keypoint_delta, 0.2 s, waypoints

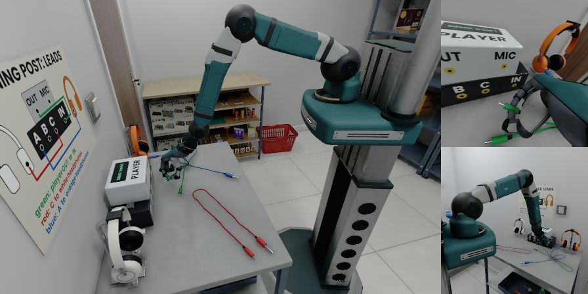R -221 551 688, -13 90 -42, -85 12 51, 4, tips 18 27 106, 20 49 107, 6 44 64. Base. Camera 594, -2 51 86, 100 4 0

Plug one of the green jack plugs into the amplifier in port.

R504495519494489482506493482t500505497i502492494m500501498 B500500500
